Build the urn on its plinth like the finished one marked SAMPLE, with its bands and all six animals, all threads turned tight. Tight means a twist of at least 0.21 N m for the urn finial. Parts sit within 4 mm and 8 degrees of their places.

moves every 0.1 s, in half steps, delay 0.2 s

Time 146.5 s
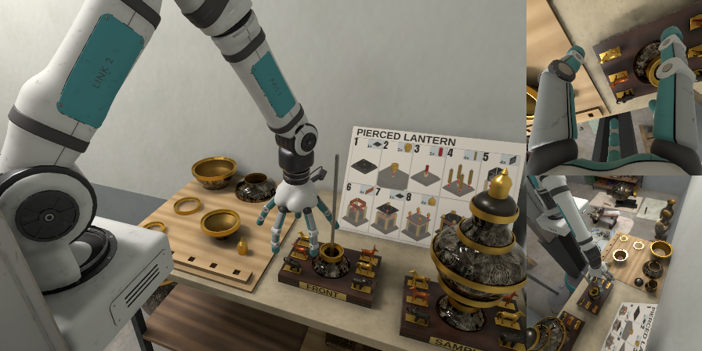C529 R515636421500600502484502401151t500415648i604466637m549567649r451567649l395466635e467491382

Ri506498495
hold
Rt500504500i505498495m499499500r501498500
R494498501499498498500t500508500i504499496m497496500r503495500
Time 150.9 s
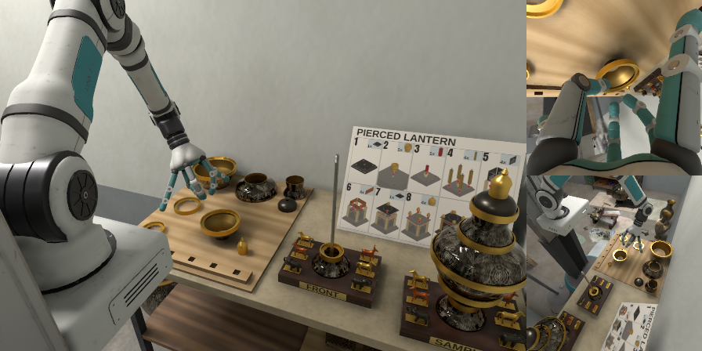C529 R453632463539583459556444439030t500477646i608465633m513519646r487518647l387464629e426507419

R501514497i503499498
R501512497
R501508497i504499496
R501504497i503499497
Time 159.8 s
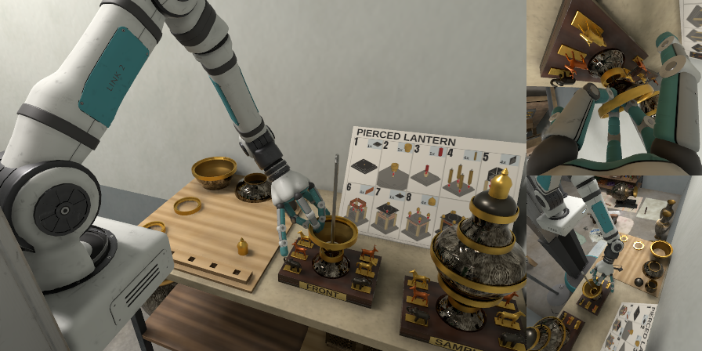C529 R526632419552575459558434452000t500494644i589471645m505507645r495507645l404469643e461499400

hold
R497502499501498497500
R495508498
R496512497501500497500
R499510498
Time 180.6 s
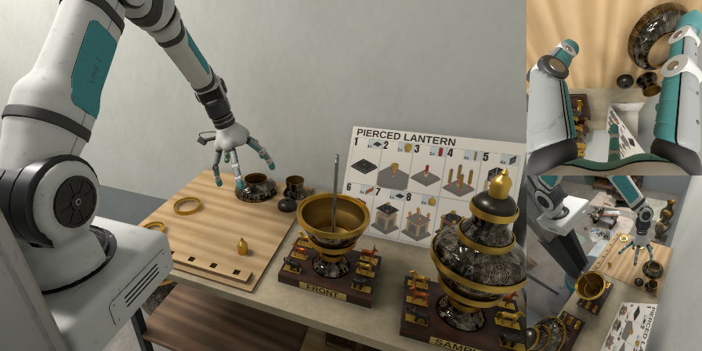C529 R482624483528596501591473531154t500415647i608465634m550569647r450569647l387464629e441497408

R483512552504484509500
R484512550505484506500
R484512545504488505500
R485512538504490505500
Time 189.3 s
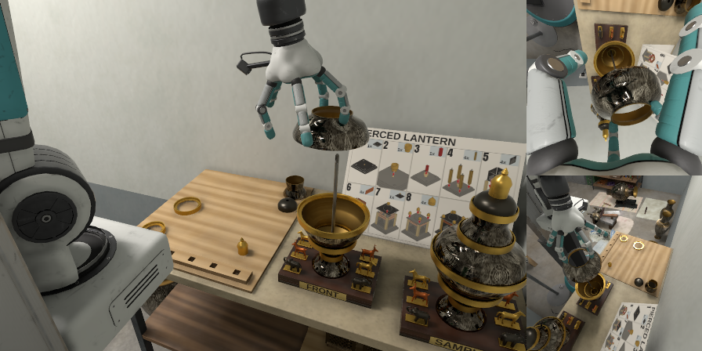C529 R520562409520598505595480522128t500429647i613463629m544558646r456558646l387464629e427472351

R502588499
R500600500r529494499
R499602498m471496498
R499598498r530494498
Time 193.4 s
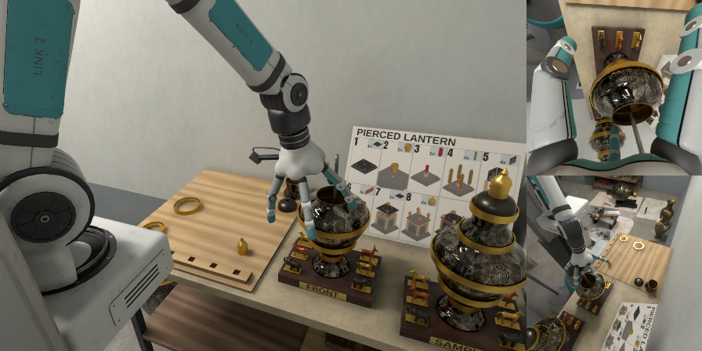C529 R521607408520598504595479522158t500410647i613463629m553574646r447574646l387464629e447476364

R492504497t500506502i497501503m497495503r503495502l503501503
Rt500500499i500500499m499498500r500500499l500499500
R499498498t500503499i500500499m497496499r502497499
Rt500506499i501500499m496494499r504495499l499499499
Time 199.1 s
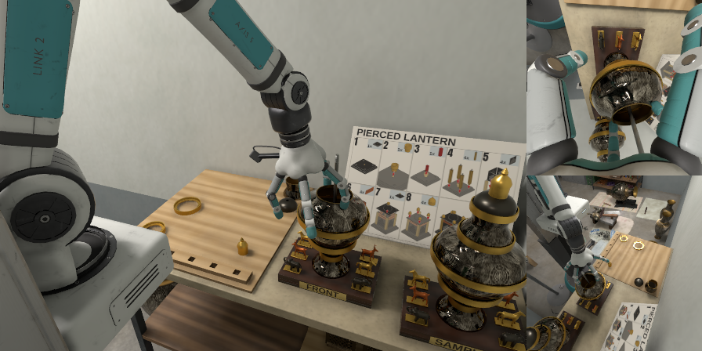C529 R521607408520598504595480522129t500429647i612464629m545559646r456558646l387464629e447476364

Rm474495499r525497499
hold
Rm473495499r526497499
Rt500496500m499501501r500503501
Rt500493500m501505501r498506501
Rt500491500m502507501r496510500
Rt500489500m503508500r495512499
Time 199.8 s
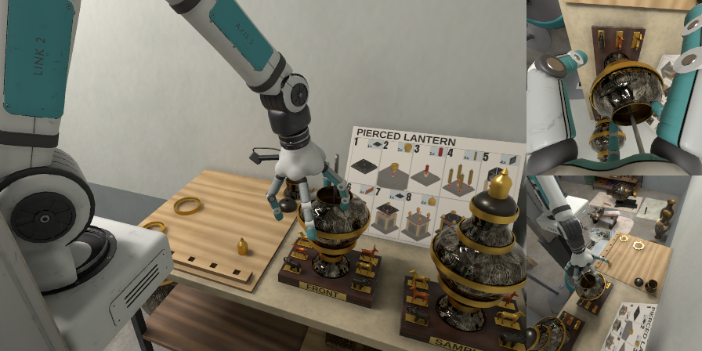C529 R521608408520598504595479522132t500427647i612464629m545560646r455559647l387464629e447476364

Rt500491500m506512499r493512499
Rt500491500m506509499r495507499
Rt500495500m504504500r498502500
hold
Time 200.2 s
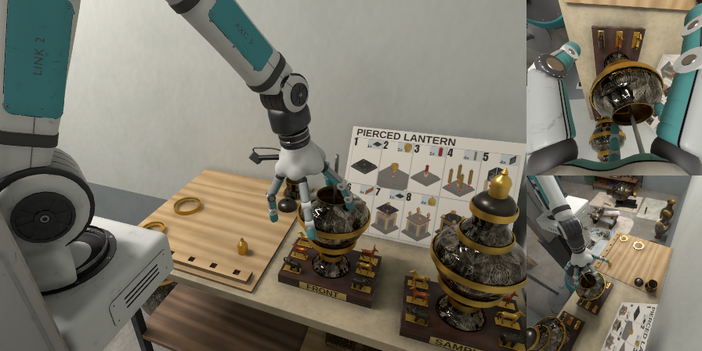C529 R521607408520598504595479522158t500415647i612464629m551571646r448573646l387464629e447476364

Rt500499500
R495488498t500499500
R489468496
R472452491
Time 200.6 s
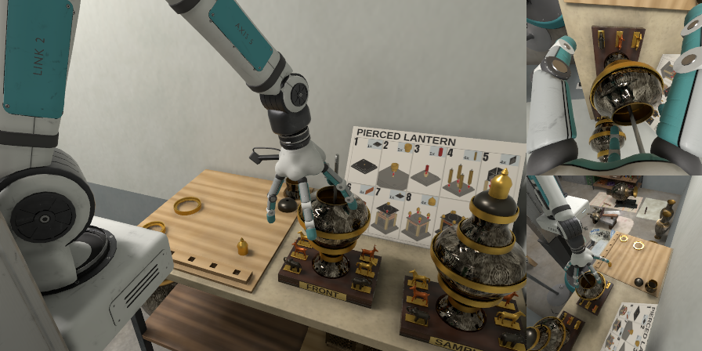C529 R521607408520598504595479522158t500411647i612464629m553573647r447574646l387464629e446476364

R449444486
R434448483
R429458481
R434474492t500504500m498497500r502496501
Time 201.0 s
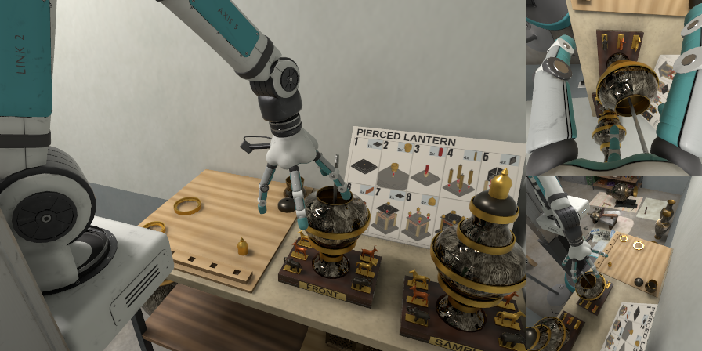C529 R513597406521598505595479522158t500410647i612464629m553573647r447574646l387464629e433473356

R444490507499500503500t500507500m496494500r504493501
R449512533499500507500t500510500m494492500r506491500
R447536561500500509500t500510500m494492500r506491500
R444550582498500510500t500509500m494491500r506492500
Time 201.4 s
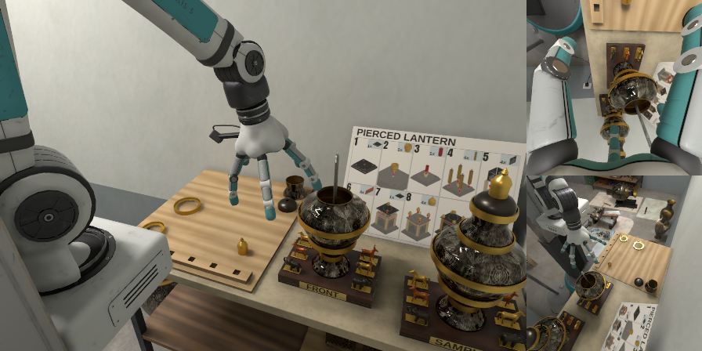C529 R500593406520598504595480523154t500415647i612464629m550569647r450569647l387464629e426472350

R439556591498500510500t500507500m494491500r506492500
R433558592500500509500t500505500m494491500r507491500
R428556592500500509500t500505500m493491500r506491500
R426552591500500509500t500506500m493491500r506491500
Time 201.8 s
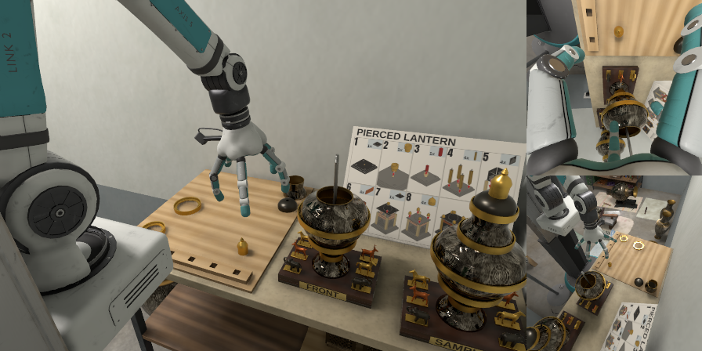C529 R487604424514599502596486522129t500426647i612464629m543558647r458559647l387464629e434474364

R423552590500500509500t500507500m497497500r502497500
R424554587500500509500t500508500m498497500r503497500
R427556588502500508500t500508500m499498500r502498500
R429558589501500506500t500504500i499500501m495493499r505493499l502500502
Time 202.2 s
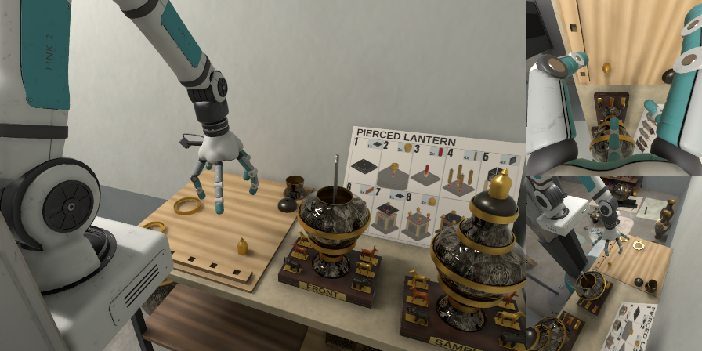C529 R471615443508600501597492522111t500433647i612464629m536550647r463550647l387464629e437479381

R430556591501498506500t500497500i501500500m500499500r500499500l500499500
R428554592501498506500t500499500m500500499r500499500l499500500
R427550592501500506500m501501500r499501500
R426548591t500514499i497501503m493491499r507491499l502501502
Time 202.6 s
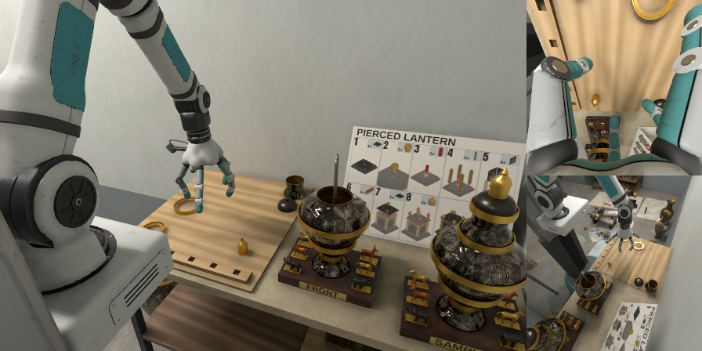C529 R455628462504600500597496523103t500437647i613463629m534546647r466547647l388463629e435489400

R428546590502500504500t500501500i499500500m500501501r500501500l501500500
R434546580t500500499m501501500r499501500l499500499
R448546562502500504500t500496500m503505500r496505500l497499497
R468544540i504499496l497499498
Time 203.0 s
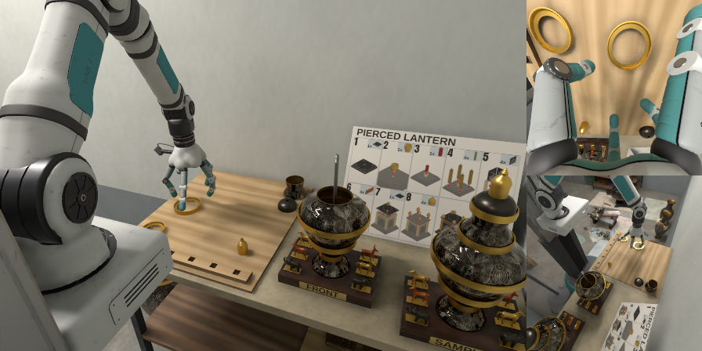C529 R439638482502600499597499523094t500443647i611464631m532544647r468544647l390464632e430502415

R488542517i504499496l496499496
R499530503l498499498
R501514497
Ri504498496
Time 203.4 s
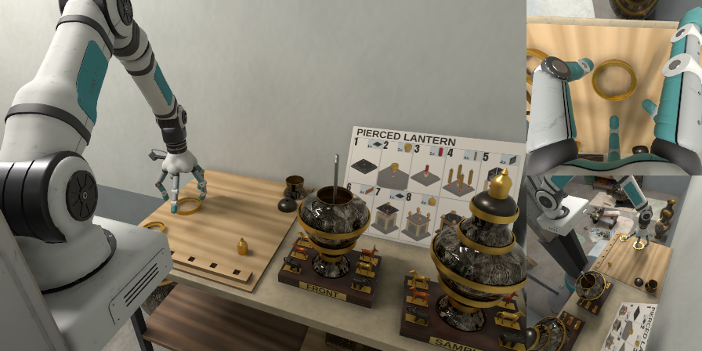C529 R433648489500600499597500523102t500440647i610465632m534548646r465548646l388464630e428510421

hold
hold
hold
hold
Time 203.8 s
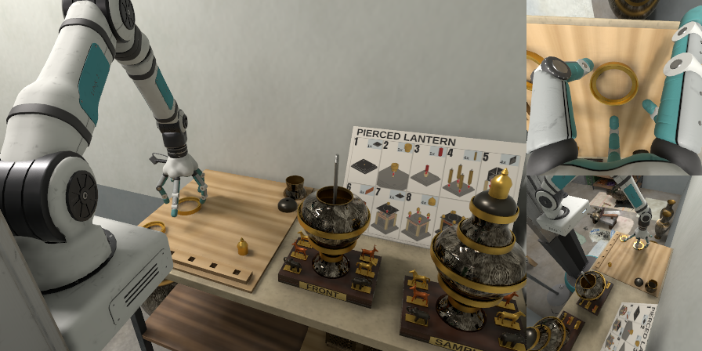C529 R433649489500600500597500523102t500440647i611464630m534548646r465548646l387463629e428510421

R504496498i501500499
hold
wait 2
R499514498
R498530496
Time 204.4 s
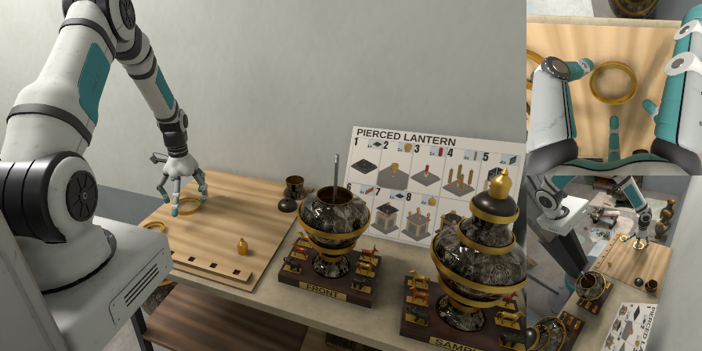C529 R433649489500600500597500523102t500440647i611464631m534548646r465548646l387463629e428510421

R498532496
R501522497
R501512497503500501500
hold
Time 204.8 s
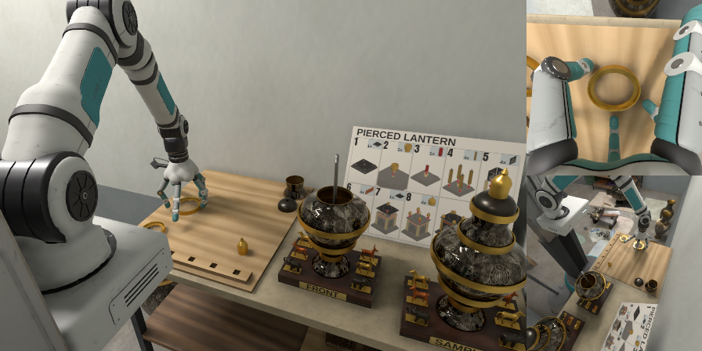C529 R433655489500600499597500523102t500440647i611464631m534548646r465548646l387463629e428514424

hold
Rt500502500m499498500r501499500
Rt500505500m497495500r503496500
Rt500508500m495493500r505493500
Rt500511500m494491500r507491500
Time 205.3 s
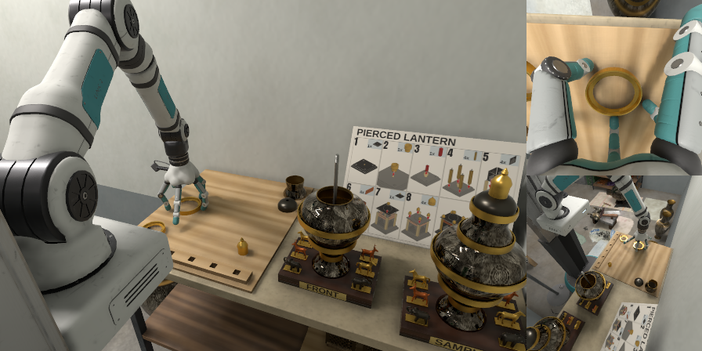C529 R433656489500600500597500523101t500441647i611464631m534547646r465548646l387463629e428514424

Rt500501500m499499500r501499500
Rt500504499i500500499m498497500r502497500l502501501
R501496497t500506498i497501503m497496499r503496499l505502505
R501486497i494502505l506502505
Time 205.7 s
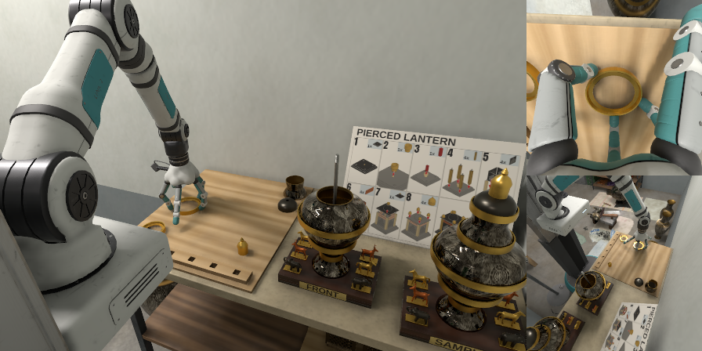C529 R433656489500600500597500523087t500448647i611464631m530541647r469542647l387463629e428514424

R501474497t500507499i494502505m496495499r504494499l506502505
R501460497i494502505m496495499l507502506
R501456497i494502504l505502504
R502470499l503501502
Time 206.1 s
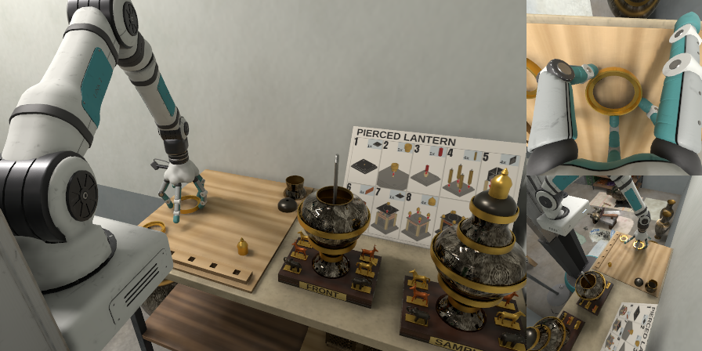C529 R433652489500600501597500523085t500450646i605466636m529541646r470542646l396466637e428511422

R501488497
hold
Rl503501502
R501494497
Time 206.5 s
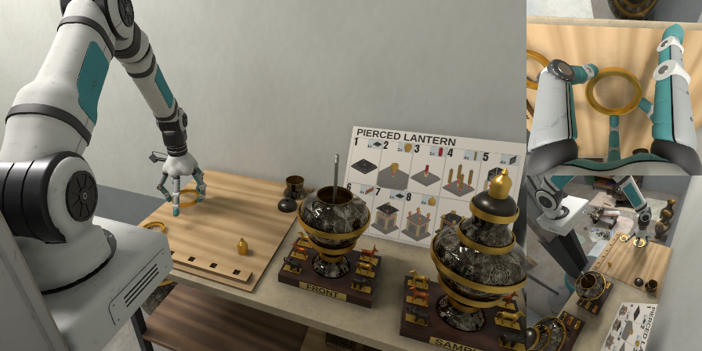C529 R433648489500600500597500523085t500450646i596469643m529540646r470541646l400468640e428509420

R508478494
R518460487
R539446470
R561438456
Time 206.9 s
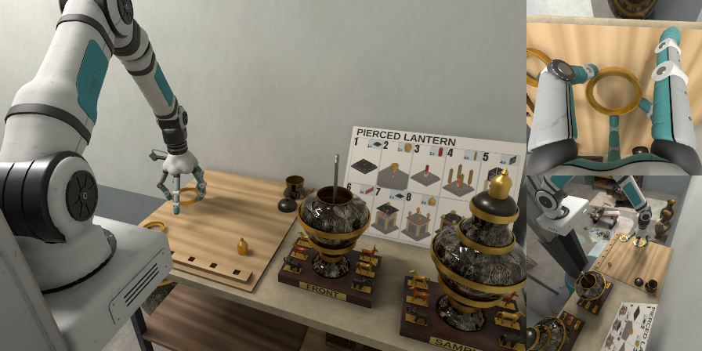C529 R434644488500600501597500523085t500450646i595469643m529540646r470541646l403469642e429506418

R577436443
R585436437
R588436434
R588434434497498499500
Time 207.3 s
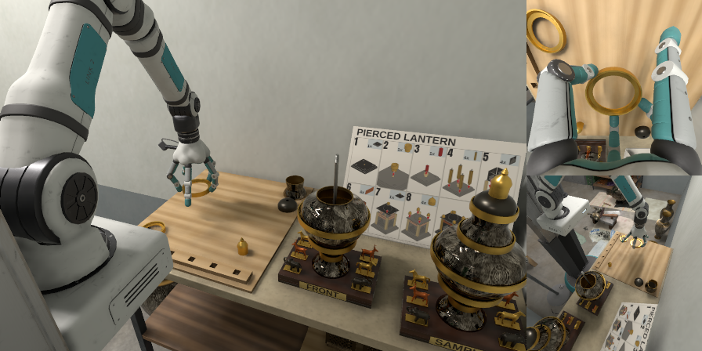C529 R449631478500600501597500523085t500450646i595469643m529540646r470541646l403469642e435495407

R588434434
R588434434
R586432435
R586430435
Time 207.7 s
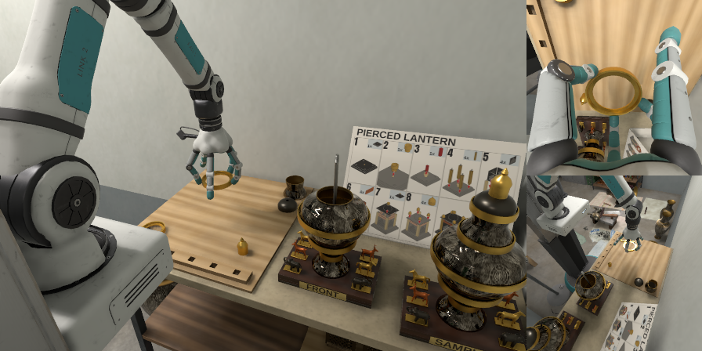C529 R468617464500600500597500524085t500450646i595469643m529540646r470541646l403469642e441486393

R584428434
R584428436
R584426440
R585426442
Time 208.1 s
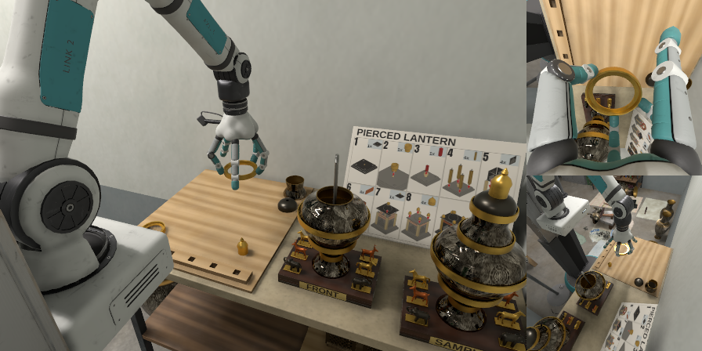C529 R486603450500600500597500524085t500450646i595469643m529540646r470541646l403469642e443480380

R587426441
R586428439
R586430439
R585432437
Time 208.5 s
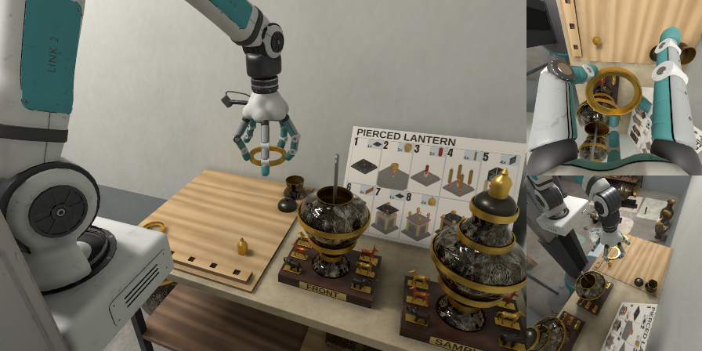C529 R504587438500600500597500524085t500450646i595469643m529540646r470541646l403469642e444477371

R585434433
R584436429
R577444430
R571456435
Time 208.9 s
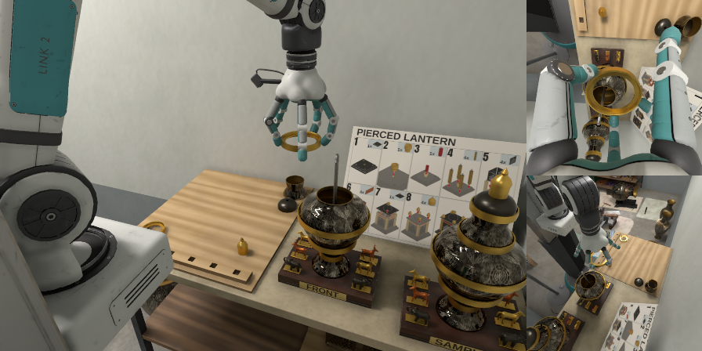C529 R523573424500600500597500524085t500450646i595469643m529540646r470541646l403469642e446477366

R555476447
R537496462
R517522481
R506546493r505495499
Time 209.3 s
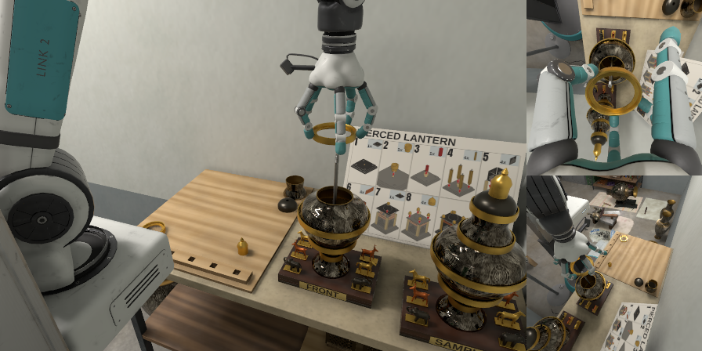C529 R535568413500600500597500524085t500450646i595469643m529540646r470541646l403469642e450477364

R499572498
R497588499
R497592499
R499588498
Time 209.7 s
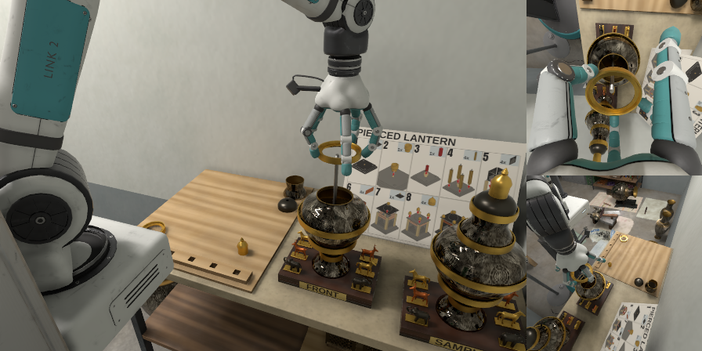C529 R536582412500600500597500524085t500450646i595469643m529540646r470542646l403469642e455479366

R499568498
R498546496
R498520496
hold
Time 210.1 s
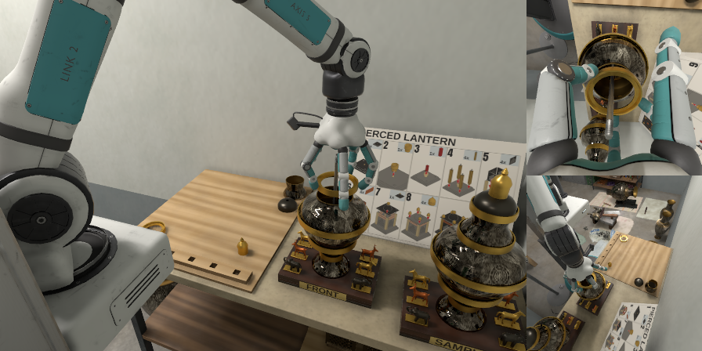C529 R536598412500600500597500524085t500450646i595469643m529540646r470542646l403469642e460482369

hold
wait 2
R497498499
R496498500
hold
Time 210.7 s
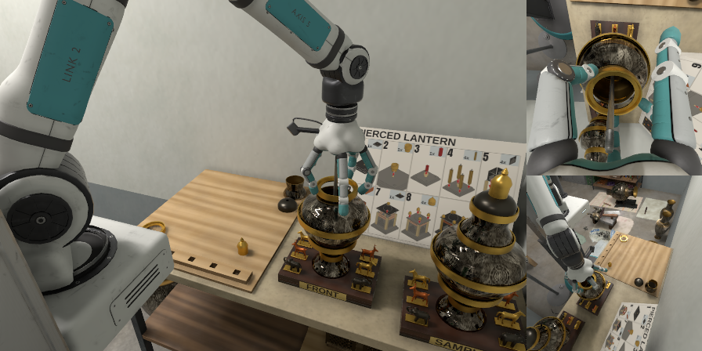C529 R536599412500600500597500524085t500450646i595469643m529540646r470542646l403469642e460483369

hold
hold
R496504495
R493510494
R496512495
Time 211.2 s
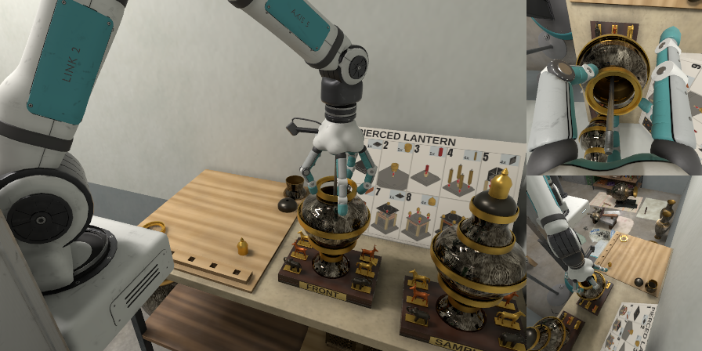C529 R535599412500600500597500524085t500450646i595469643m529540646r470542646l403469642e460483369

R499510498
R499508498
R498506496
hold
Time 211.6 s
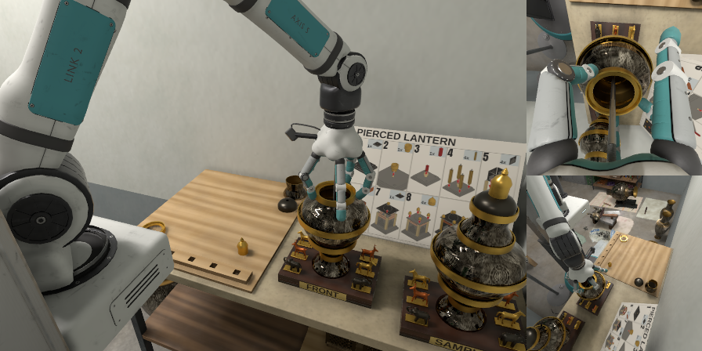C529 R535602412500600500597500524085t500450646i595469643m529540646r470542646l403469642e461483370

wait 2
Rr503494499
Rt500500502i503499498m500501501r500499501l502501501
Rt500487504i498501501m509513504r491511504l505502503
Rt500469503i494502503m515522503r485520503l509503504
Rt500466499i495501501m521529499r479529499l509503503
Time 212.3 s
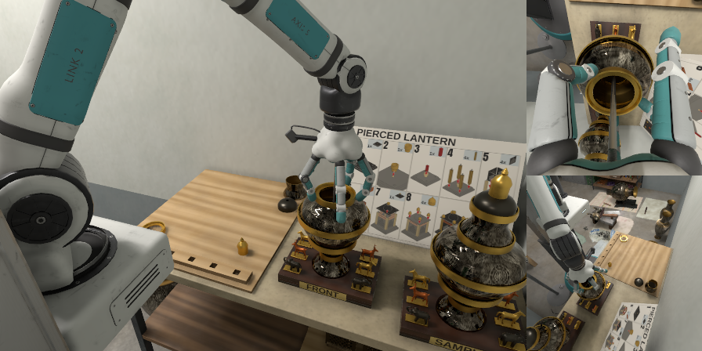C529 R535603411500600500597500524090t500447648i594470644m531543648r468543648l405469643e461483370

Rt500474497m516522497
Rt500487497l503501501
Rt500496498i499501499m504505498
Rt500498499r499502499
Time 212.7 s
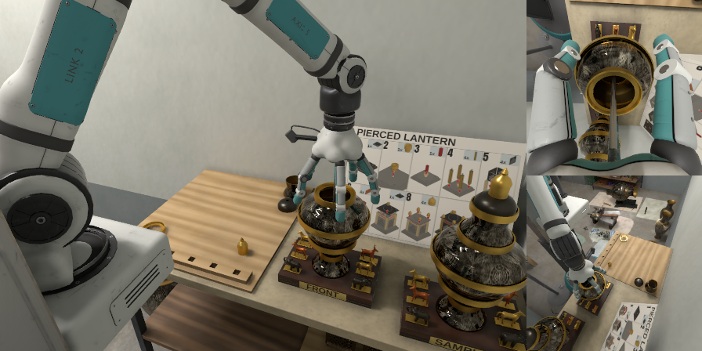C529 R535603411500600500597500524158t500412648i587471646m551571647r448571647l414472646e461483370

R499496498i498501501
R499482498
R499464498
R498446496
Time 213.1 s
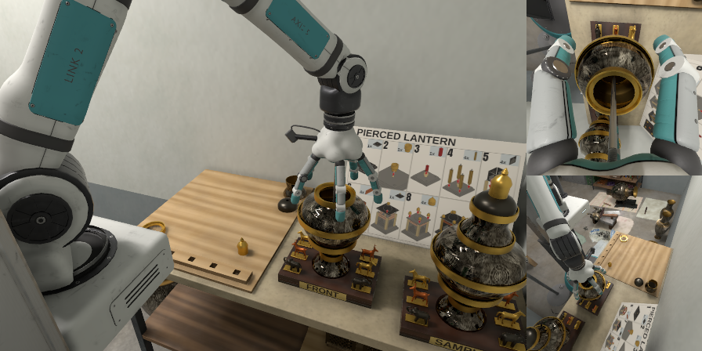C529 R535601411500600500597500524158t500410647i586472646m553573647r447573647l414472647e461483369

R498436496
R499430498
R497430499
R497430499
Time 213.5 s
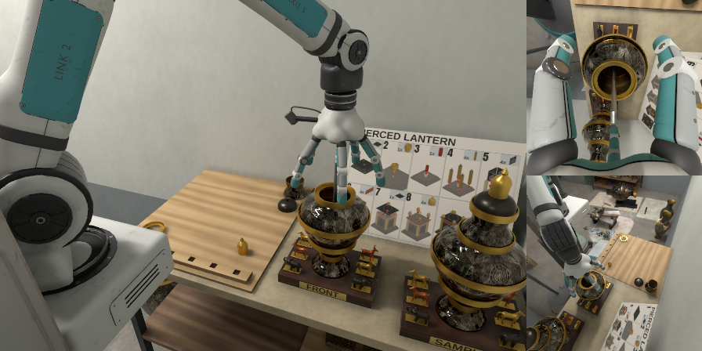C529 R535589411500600500597500524158t500410647i586472647m553573647r447573647l414472647e456480367

R499434498t500502500i498501500m499498500r501498500l502500500
R499446498t500505500i495502500m497495500r503496500l505501500
R497464504500502500500t500509500i492503500m495493500r505493500l508502500
R496486515500506500500t500510500i491503500m494492500r506492500l509503500
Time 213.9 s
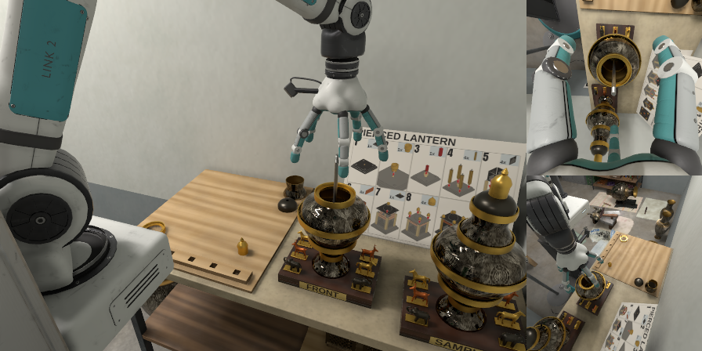C529 R535575411500600500597500524158t500412647i583473647m551571647r449571647l417473647e452478364

R494506529500510500500t500510500i490503500m494492500r506491500l510503500
R491526542500512500500t500508500i490503500m494491500r506491500l510503500
R490540553502514499500t500506500i489503500m493491500r507491500l510503500
R488550563502516499500t500505500i489503500m493491500r507491500l510503500
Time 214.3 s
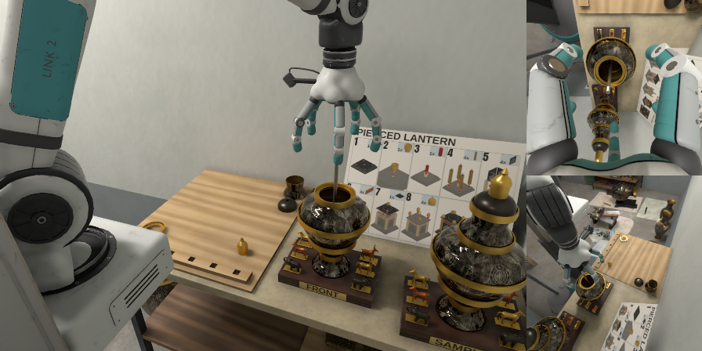C529 R534576417500600500599500517134t500424647i572477647m544561647r456560647l428476647e453479367

R488556572500518500500t500506500i489503500m493491500r507491500l510504500
R486558578500516500500t500507500i489504500m493491500r507491500l510504500
R486556578502514499500t500508500i489504500m493491500r507491500l510504500
R486552578503512501500t500508500i489504500m493490500r507490500l510503500
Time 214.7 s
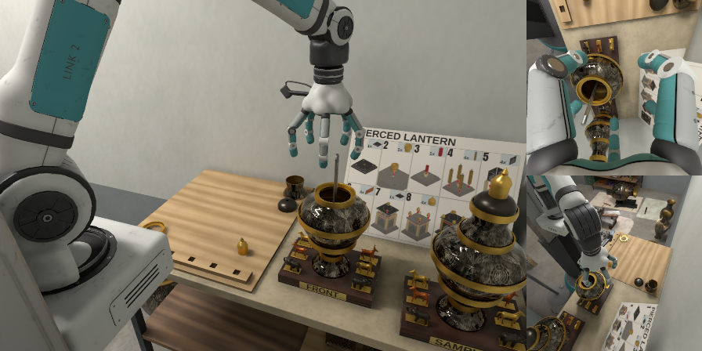C529 R532588433500600499600500505112t500432647i559481647m536550647r464550647l440481647e458484376

R487548579503510501500t500509500i489504500m493490500r507490500l511503500
R486548582502508499500t500509500i495501500m497496500r503496500l511503500
R486550582502506499500t500509500i495501500m497496500r503496500l505502500
R487552579502506499500t500509500i496501500l504502500
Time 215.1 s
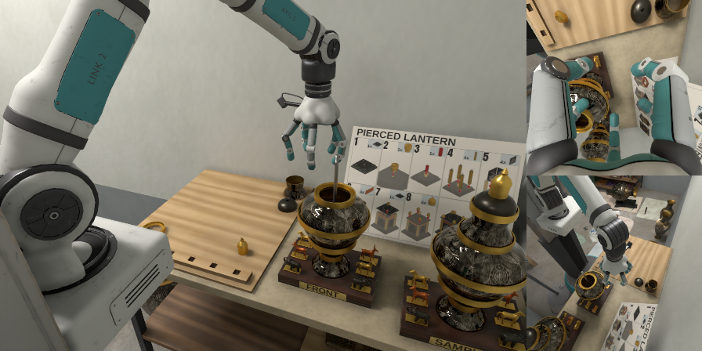C529 R529599450500600500600500497088t500442647i547485647m529540647r471540647l452484647e463491387

R489554578502506499500t500505500
R489554578502506499500t500505500
R486554578t500503499i496501499m498497499r502497499l504501499
R487552579500506500500t500508498i490504497m494491497r506491497l511503497
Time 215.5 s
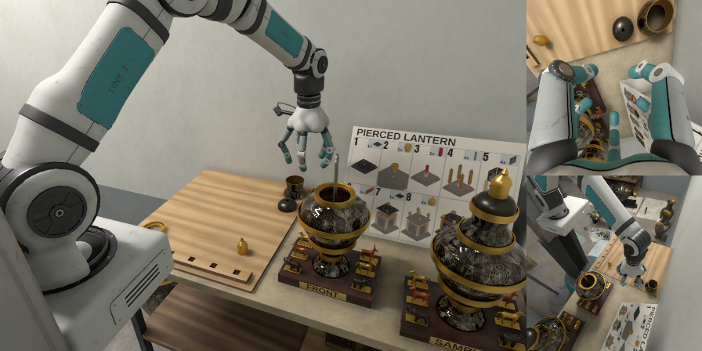C529 R526611468500600500600500492080t500450647i544485647m527538647r473538647l455486647e467502399

R488550581500506500500t500503500i501500500m500499500r500499500l500500499
R488548583502506499500m501502501r499502501
R488546581502506499500
R490546576502506499500t500499500l497499501
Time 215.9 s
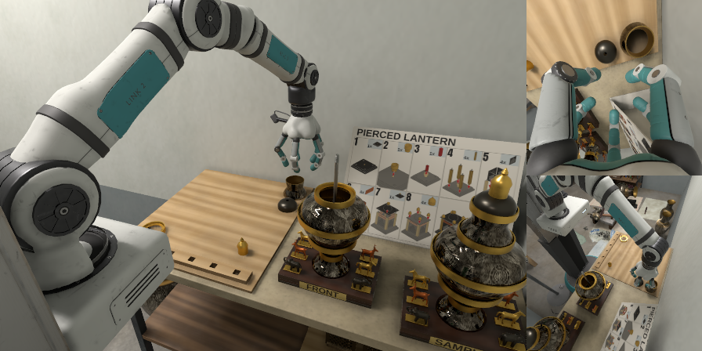C529 R524622486500600499599500488071t500455646i541487646m525535646r475535646l459487646e469517411

R490546567502506499500i501500500m501501500r499501500
R492544548
R496540529502502499500
R499534512
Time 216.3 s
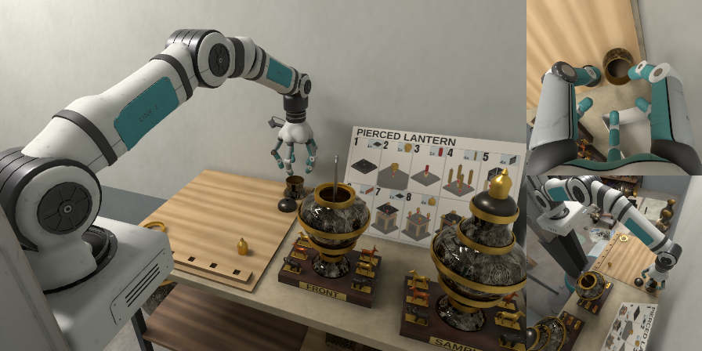C529 R522632500500600500599500484075t500454646i544486647m527537647r473537647l456486647e469535420

R501526502
R501514497
R501504497
hold
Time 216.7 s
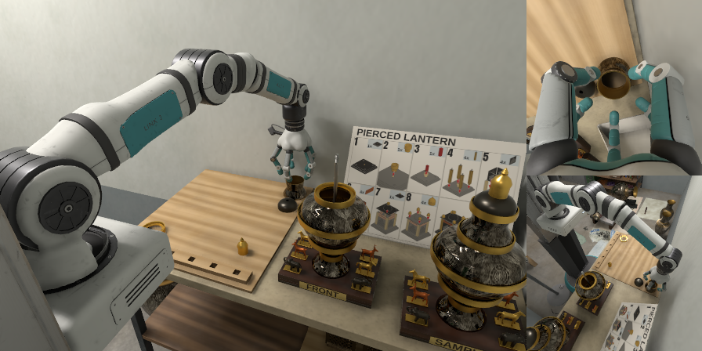C529 R522638502500600500599500484076t500454646i544486647m527537647r473537647l456486647e470541421

hold
R497514499
R496530497
R496538497
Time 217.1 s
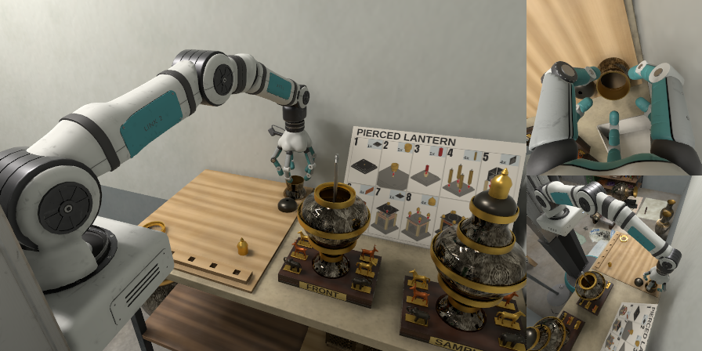C529 R522640502501600500599500484076t500454646i544486647m527537647r473537647l456486647e470541421

R499534498
R499528498
R501518497
hold
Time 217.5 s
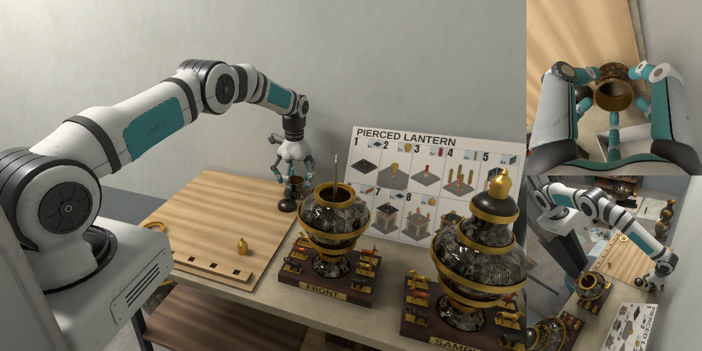C529 R521648502500600500599500484076t500454646i544486647m527537647r473537647l456486647e470546422

hold
R499498498t500501500i498500500m499498500r501498500l502500500
Rt500505500i495501500m497495500r503495500l505501500
Rt500508500i492503500m495493500r505493500l508502500
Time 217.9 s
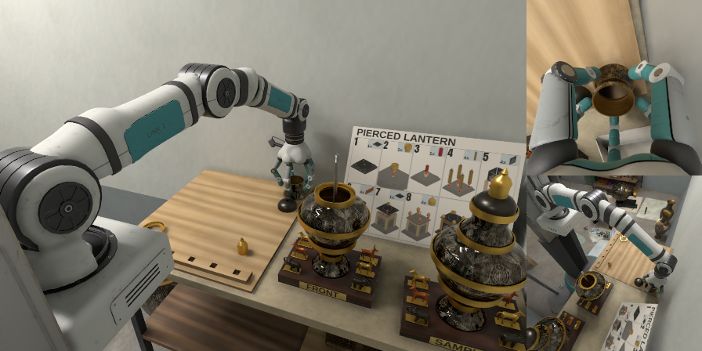C529 R522649502500600500599500484076t500454646i544486647m527537647r473537647l456486647e470547422

Rt500511500i490503500m493491500r507491500l510503500
Rt500511500i489504500m493491500r507491500l511504500
Rt500502500i497501499m498497499r502497499l503501499
Rt500504498i493502497m496494497r504494497l507503497
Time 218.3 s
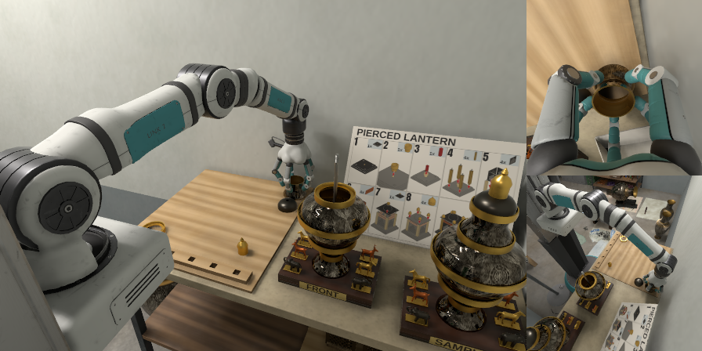C529 R521649502500600500599500484054t500465647i534489647m521528647r479529647l465489647e470547422

Rt500505497i492502496m495493496r505492496l509503496
R498494496i492503497
R498484496t500504499
R499472498
